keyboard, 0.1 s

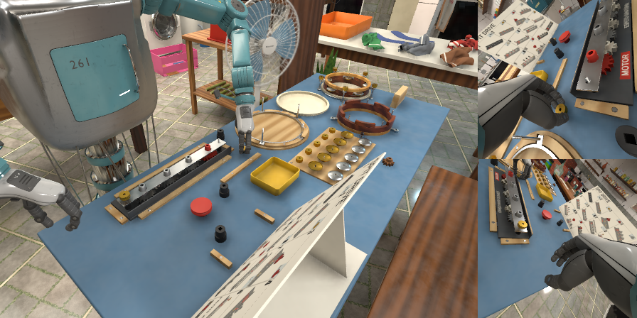R -356 458 387, 0 100 0, 100 0 0, 30, tips 15 24 124, 24 69 125, 6 69 125. L 20 543 782, 0 100 0, -17 0 99, 18, tips 16 -31 124, 24 -63 126, 7 -64 125. Base. Camera 560, 1 60 80, 100 -1 0

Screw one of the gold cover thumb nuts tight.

R> d5 r1 w9 q1 L> a1 r8 x15
